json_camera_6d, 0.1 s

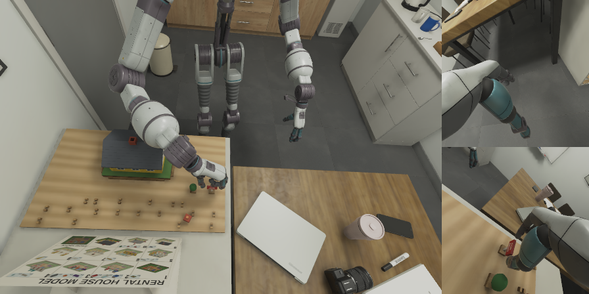R -36 158 874, -8 67 74, 100 8 4, 34, tips 21 21 153, 21 96 155, 9 54 93. L 424 -109 1326, -20 40 90, -21 -91 36, 119, tips 22 14 152, 30 -130 154, 6 -130 154. Base. Camera 1661, 8 -51 -85
{"right": {"position": [-0.036, 0.158, 0.874], "rotation": [0.034, -0.739, 0.673, 0.996, 0.081, 0.039], "gripper": 0.034, "thumb": [0.021, 0.021, 0.153], "index": [0.021, 0.096, 0.155], "middle": [0.009, 0.054, 0.093]}, "left": {"position": [0.424, -0.109, 1.326], "rotation": [-0.956, 0.121, -0.266, -0.214, -0.910, 0.356], "gripper": 0.119, "thumb": [0.022, 0.014, 0.152], "index": [0.030, -0.130, 0.154], "middle": [0.006, -0.130, 0.154]}, "base": [0.000, 0.000, 0.000]}

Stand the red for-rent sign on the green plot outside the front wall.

{"right": {"position": [-0.036, 0.163, 0.882], "rotation": [0.035, -0.738, 0.674, 0.996, 0.082, 0.038], "gripper": 0.029, "thumb": [0.021, 0.025, 0.153], "index": [0.021, 0.092, 0.155], "middle": [0.009, 0.054, 0.093]}, "left": {"position": [0.424, -0.109, 1.326], "rotation": [-0.956, 0.121, -0.266, -0.214, -0.910, 0.356], "gripper": 0.119, "thumb": [0.022, 0.014, 0.152], "index": [0.030, -0.130, 0.154], "middle": [0.006, -0.130, 0.154]}, "base": [0.000, 0.000, 0.000]}
